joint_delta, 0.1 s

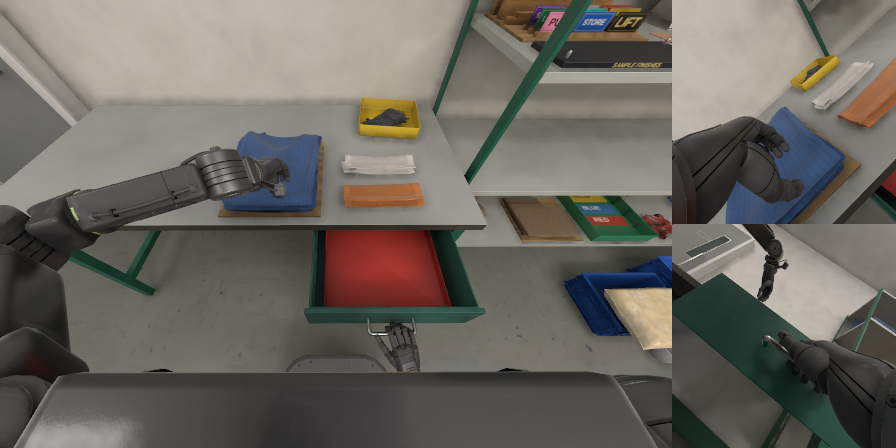R joints -24 38 -59 89 -125 -71 142, 237 -143 9, 83 21 -51, 50 12 86, 0, tips 54 80 67, 19 68 88, 4 70 93, -11 66 89, -27 58 76. L joints 71 54 -78 124 37 -67 70, 525 132 283, 19 -12 -98, -97 14 -20, 38, tips 13 -14 104, 18 -64 105, 3 -65 105, -11 -65 102, -23 -67 92. Torso joints 662. Base. Head 0 54. Camera 126 0 684, 58 0 -82, 0 -100 0

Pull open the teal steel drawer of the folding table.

R494493498490493480502501t499501500i500500500m500500500r500499501l501496499 L500500500502500499501501t500500500m500500500r500500500l500500500 B500500500
